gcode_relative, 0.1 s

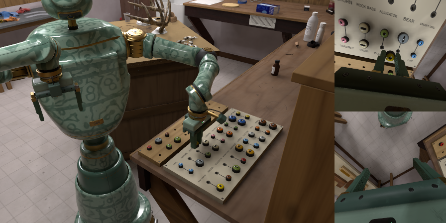R 324 -126 236, 0 0 -100, 0 100 0, 110. L 489 288 63, -2 -1 -100, 41 -91 0, 23. Base. Camera 1139 -138 699, -76 36 -54, 45 89 -3

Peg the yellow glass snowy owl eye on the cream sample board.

T2 G91 G1 X20.7 Y-5.6 Z1.0 A0.0 B0.0 C0.0 S0.1
